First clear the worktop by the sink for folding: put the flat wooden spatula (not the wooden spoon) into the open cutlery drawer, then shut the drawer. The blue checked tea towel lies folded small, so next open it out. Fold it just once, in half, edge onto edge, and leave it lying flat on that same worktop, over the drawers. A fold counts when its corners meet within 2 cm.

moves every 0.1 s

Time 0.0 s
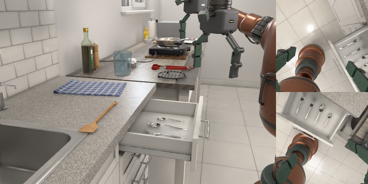C518 R564536545500600500451500587138e600500618 L559547441500600500452500587138e618493375

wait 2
R500500498499501500500
R499500496497503500500
R497501494494506500500
R496502492492509499500
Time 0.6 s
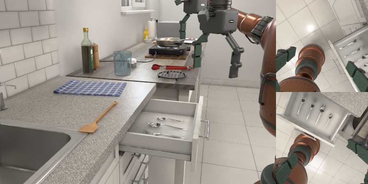C518 R563536544500600498453502588138e600501618 L559547441500600500452500588138e618493375

R495502489489512499500e505510505
R493501486486515498500e506514507
R491500483483517498500e507518508
R488499481481520497500e508518508
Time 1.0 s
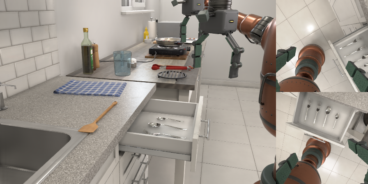C518 R561537539500598482469517594138e602505621 L558547441500600500452500588138e618493375

R486498478478523495500e509522509
R482495476475526493500e510524509
R478492474472528491500e509527508
R474488474470529488500e508531508
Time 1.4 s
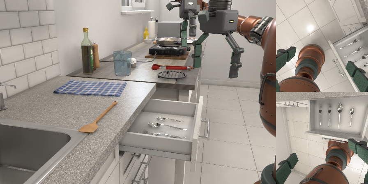C518 R555535531498590455500545590138e605512623 L559547441500600500452500587138e618493375

R469485475467531485500e507536507 L501499500
R464481476464533482500e506540505
R459478479462534478500e505545504 Le500500500
R453476482459534474500e503549501 Le500500500
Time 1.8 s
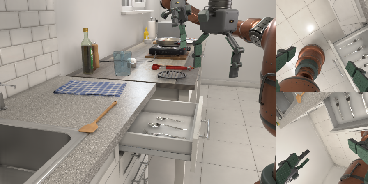C518 R545531524492570429536569563138e607525625 L559547441500600500452500587138e618493375

R447475487457534470500e501553498
R441477491454533466500e498554494
R435480496452531462500e494558489
R430486500450528457500e491561484
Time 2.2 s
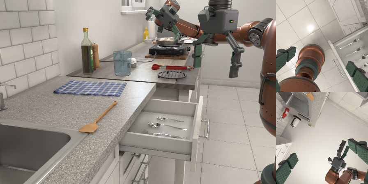C518 R523522520475527407580560495138e606542624 L559547441500600500452500588138e618493375

R425493502448526454500e486561478
R422503501447523450500e482560472
R421512496446519449500e478558466
R423518488446515449500
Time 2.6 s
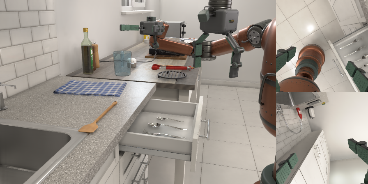C518 R496521520453489413588490454138e599562615 L559547441500600500452500587138e618493375

R427522478449512450500
R434522466452508452500
R442522455457506454500
R452522443463503456500
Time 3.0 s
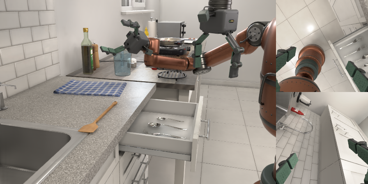C518 R472529511433475430557422473138e587576599 L559547441500600500452500587138e618493375

R462525432471501457500e457504456
R473530422477499457500e456497455
R484538414485497456500e457492454
R494546410491496455500e457486454
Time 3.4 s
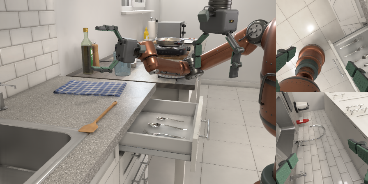C518 R460539486424491436510401503138e572577583 L559547441500600500452500588138e618493375

R502552412497496456500e459481454
R506559418503496458500e460477453
R507561429507498460500e463474453
R506560441510499462500e465471452
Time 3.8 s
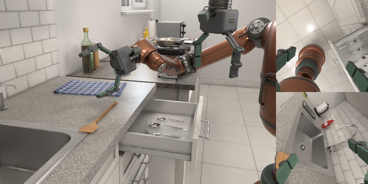C518 R461558457431527433460408505138e558571566 L559547441500600500452500587138e618493375

R505557453513501464500e468468452
R504551463514502466500e471465452
R505545472515503468500e474463452
R506537481515503470500e478462454
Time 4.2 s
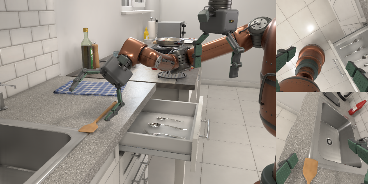C518 R462577442448562441426433494138e548560550 L559547441500600500452500587138e618493375

R509529489515504473500e481461457
R511522497515505475500e484460461
R512515504516507477500e488459466
R511509513516508479500e489457470
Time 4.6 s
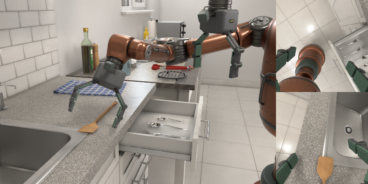C518 R465587440469584456409461490138e542547536 L559547441500600500452500588138e618493375

R509503521516510481500e492457476
R507498530515512483500e493459481
R504493536514513485500e495460486
R502490540513514487500e496462490
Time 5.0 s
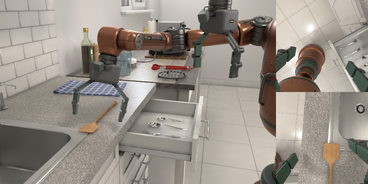C518 R467588447482595473402480496138e540533530 L559547441500600500452500587138e618493375

R501487540512514488500e499466492
R500486539511514490500e500470494
R500484537510513492500e500473495
R500484534509512494500e500476497
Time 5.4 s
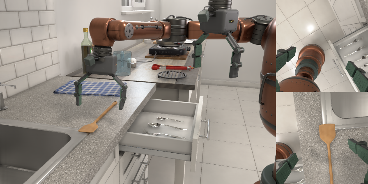C518 R467583463493599490401495513138e540522528 L559547441500600500452500587138e618493375

R500485529507511495500e501479499
R500487525506510496500e500483497
R500488520504508496500e501486498
R500490516503506497500e501490499
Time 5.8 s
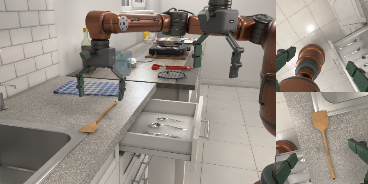C518 R467578472498600498403499525138e540515528 L559547441500600500452500588138e618493375

R501492512502504498500e500493500
R501495507502503499500e501496500
Re500497498
hold
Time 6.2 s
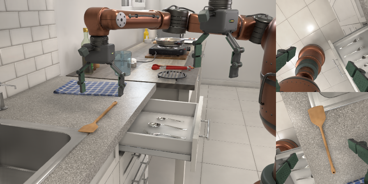C518 R468576475500600500404500529138e540513528 L559547441500600500452500587138e618493375

hold
R500499500
hold
hold
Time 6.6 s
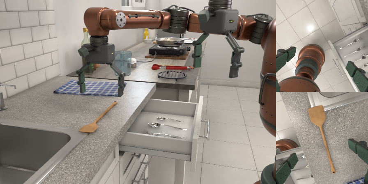C518 R468576475500600500404500529138e540513528 L559547441500600500452500588138e618493375

R500501500500500500460
R499506501500499500460
R499512502500499500460
R498516503500499500460
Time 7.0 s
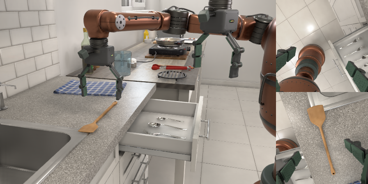C518 R467579475500600500404500528119e540514528 L559547441500600500452500587138e618493375

R498517503500499500460
R498517502500499500460
R498517502500500501460
R498518502500500501460
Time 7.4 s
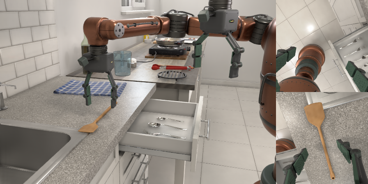C518 R466584476500600500404500527087e540517528 L559547441500600500452500587138e618493375

R498517503500499500460
R498512502500499500461
hold
hold
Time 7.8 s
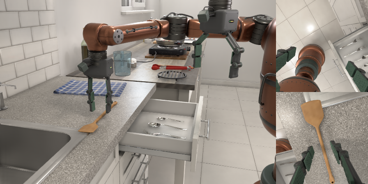C518 R466589477500600500404500527047e540520528 L559547441500600500452500587138e618493375

R501499500
hold
hold
R501502500
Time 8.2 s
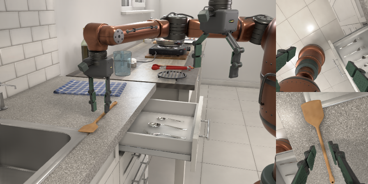C518 R466589477500600500404500527039e540520528 L559547441500600500452500587138e618493375

R501504500500501500500
R501506500
R501506500
R501506500
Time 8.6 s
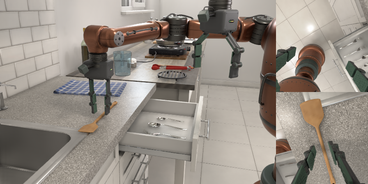C518 R466591477500600500404500527039e539521528 L559547441500600500452500587138e618493375

R501506500
R500506500
R500507500
R500507500
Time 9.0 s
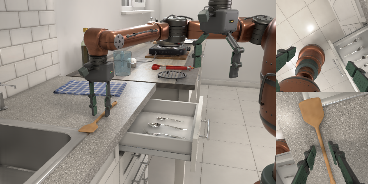C518 R466593477500600500404500527039e539522528 L559547441500600500452500588138e618493375

R501507500
R501506500
R501506500
R500506500
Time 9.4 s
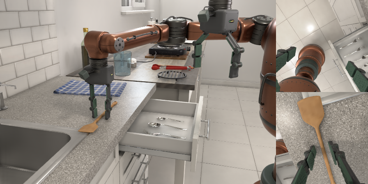C518 R466596477500600500404500527039e539523528 L559547441500600500452500588138e618493375

R500506500
R500500500
hold
hold
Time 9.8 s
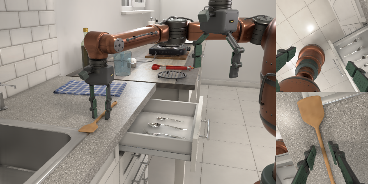C518 R466596477500600500404500527039e539524528 L559547441500600500452500588138e618493375

hold
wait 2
R500500500500500500460
hold
hold
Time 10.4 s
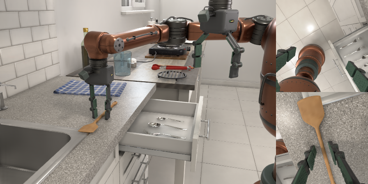C518 R466596477500600500404500527038e539524528 L559547441500600500452500587138e618493375

hold
hold
hold
hold
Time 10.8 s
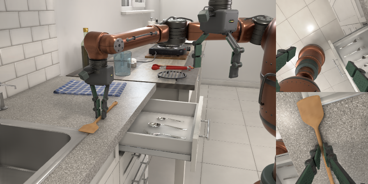C518 R466596477500600500404500527010e539524528 L559547441500600500452500587138e618493375

hold
hold
hold
hold
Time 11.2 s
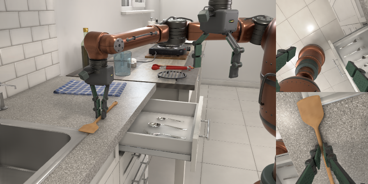C518 R466596477500600500404500527009e539524528 L559547441500600500452500587138e618493375

hold
hold
hold
R501499500
R501498500
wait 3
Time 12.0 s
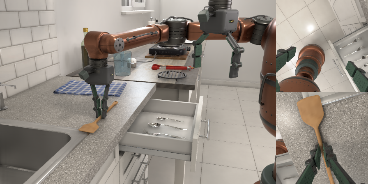C518 R466596477500600500404500527009e539524528 L559547441500600500452500587138e618493375

R501479501 L508515506501507502460
R504462502 L515530512502514504460
R515457509 L522541516503520505460
R529471517 L523543517504521505460
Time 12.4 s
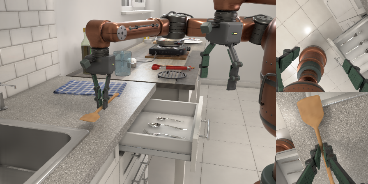C518 R467586478500600500404500527009e539519532 L562555444497600502464497593123e619498372

R540487527e506484564 L523544518504521505460
R548498533 L522544519503521505460
R553503536 L522543518503521505460
R555505536 L523543518504521505460
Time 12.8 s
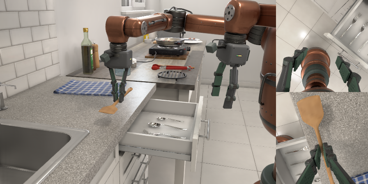C518 R485583489498600500404498527009e543514555 L571572451491599508492491599082e620508367

R555505536 L522544518504521505460
R555506536 L522544518504521506460
R555506536 L522544518504521506460
R555505536 L522541517503520505460
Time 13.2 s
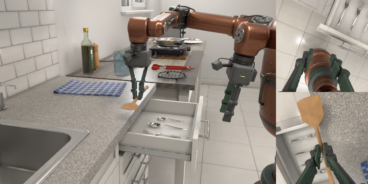C518 R503585501499600500404499527009e550512575 L579588457488598515518487598046e621521364

R555505535e530485546 L516528511502514503460
R554506536e532483543 L508514506501508502460
R554506536 L502503502501502501467
R553507534
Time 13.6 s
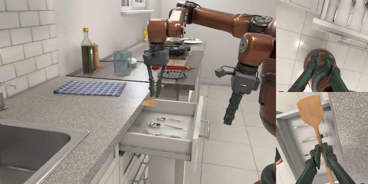C518 R522587514499600500404499527009e561506590 L582593460487597518528486595010e622527364

R548514530
R541523524
R530537515
R521547507
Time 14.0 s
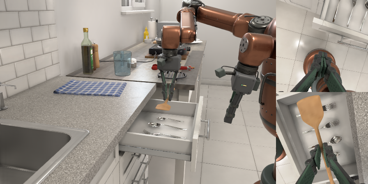C518 R535596521500600500404500527009e570504600 L582593460487597518527486595000e622527364

R513554502
R510555499
R508552498
R506548498
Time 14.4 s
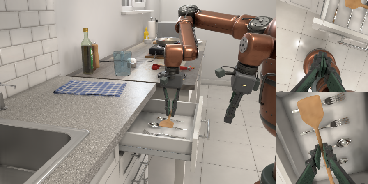C518 R539615521500600501404500527009e567512598 L581593460487597518527486595000e622527364

R505546499e490520493
R505543499
R503530499
R502515499
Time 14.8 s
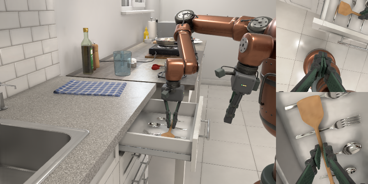C518 R540628521500600500404500527009e564519596 L581593460487597518527486595000e622527364

hold
hold
hold
R500500500
R500502501500501500500
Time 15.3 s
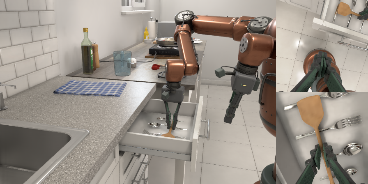C518 R540629521500600500404500527009e564520596 L581593460487597518527486595000e622527364

R500504500
R501506500
R501506500
R500506500
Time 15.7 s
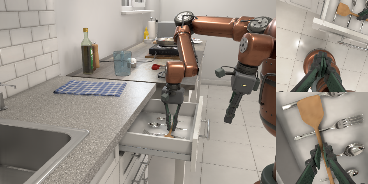C518 R540630521500600500404500528009e563521595 L581593460487597518527486595000e622527364

R500505500
R500499500
hold
hold
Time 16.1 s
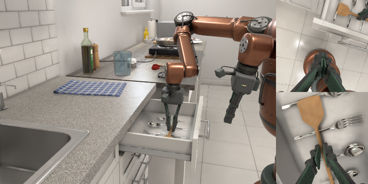C518 R540631521500600500404500528009e563521595 L581593460487597518527486595000e622527364

hold
hold
hold
R500500500500500500520
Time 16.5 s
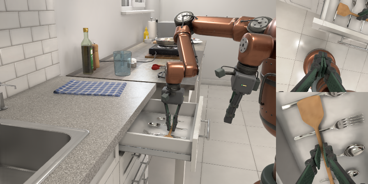C518 R540631521500600500404500528010e563521595 L581593460487597518527486595000e622527364

hold
hold
hold
hold
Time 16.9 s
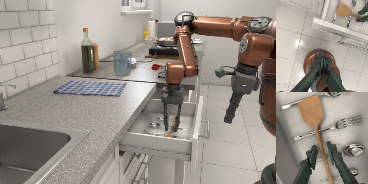C518 R540631521500600500404500528030e563521595 L582593460487597518527486595000e622527364

hold
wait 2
R499477500500500500505
R498454500500500500507
R497436501
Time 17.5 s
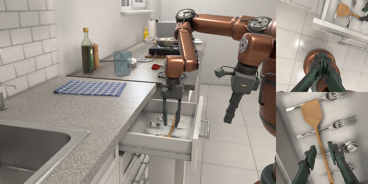C518 R539622521500600500404500528037e565517597 L581593460487597518527486595000e622527364

R498434501500500500503 L501502502
R496434502500505500500 L503516515
R493435503500511499504 L506531530
R489437505500516499500 L508543541
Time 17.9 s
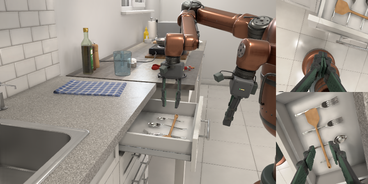C518 R538599521499600500407499536044e571506600 L583599466487598518527486595000e619530367

R486443506500519499505 L509546545
R484457508500521499500 L510547545
R483473509500522499506 L509546545
R482486510500522499500 L509546545
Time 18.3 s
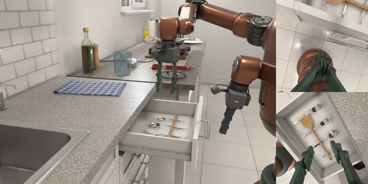C518 R532585524500600499418500558053e574501602 L586616481487598518527486595000e612543380

R481492511500523500506 L506544544
R480495512501523500500 L494537538501500503500
R480497512501523500505 L480526531502500506500
R479499512500523500500 L463515524503499509500e495510522
